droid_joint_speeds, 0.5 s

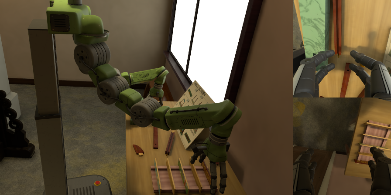R joints 52 44 20 52 103 165 -36, 427 -644 245, -4 2 -100, 3 100 2, 126, tips 18 -74 147, 18 74 147, -18 74 147, -18 -74 147. L joints -7 6 44 52 125 140 -62, 523 147 90, -12 3 -99, 96 -24 -13, 35, tips 18 26 147, 18 -25 147, -18 -25 147, -18 26 147. Torso joints 724. Base. Camera -32 -1171 842, 32 84 -43, 94 -32 8

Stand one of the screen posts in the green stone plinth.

[0.00, 0.00, 0.01, 0.00, 0.00, 0.00, 0.00, 0.00, 0.000, 0.000, 0.000, 0.000, 0.000, 0.000, 0.000, 0.000, 0.000, 0.000, 0.000, 0.000, -0.06, -0.07, 0.00, 0.01, -0.04, 0.07, 0.04, 0.72, 0.000, 0.000, 0.000, 0.000, 0.000, 0.000, 0.000, 0.000, 0.000, 0.000, 0.000, 0.000, 0.000, 0.000, 0.000, 0.000]
